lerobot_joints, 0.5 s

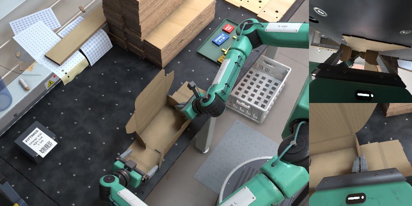R joints 60 10 -94 102 14 -96 100, 547 61 892, 71 -8 -70, -12 -99 -1, 3. L joints 53 61 -75 76 143 -71 75, 554 345 896, -8 -88 -47, 100 -9 0, 110. Torso joints 702. Base. Camera 167 876 2308, 28 -46 -84, -87 -50 -2
{"right_j1.pos": 59.7, "right_j2.pos": 9.8, "right_j3.pos": -93.9, "right_j4.pos": 102.3, "right_j5.pos": 14.3, "right_j6.pos": -95.8, "right_j7.pos": 100.0, "right_grip.pos": 2, "left_j1.pos": 52.5, "left_j2.pos": 61.2, "left_j3.pos": -75.3, "left_j4.pos": 76.1, "left_j5.pos": 142.8, "left_j6.pos": -71.5, "left_j7.pos": 74.6, "left_grip.pos": 100, "t1.pos": 701.7, "forward.pos": 0.0, "left.pos": 0.0, "turn_left.pos": 0.0}

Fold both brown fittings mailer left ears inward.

{"right_j1.pos": 59.0, "right_j2.pos": 9.1, "right_j3.pos": -95.1, "right_j4.pos": 100.8, "right_j5.pos": 12.3, "right_j6.pos": -95.9, "right_j7.pos": 101.4, "right_grip.pos": 0, "left_j1.pos": 51.9, "left_j2.pos": 60.2, "left_j3.pos": -74.5, "left_j4.pos": 78.2, "left_j5.pos": 141.4, "left_j6.pos": -69.4, "left_j7.pos": 76.6, "left_grip.pos": 63, "t1.pos": 700.9, "forward.pos": 0.2, "left.pos": 0.0, "turn_left.pos": 0.0}
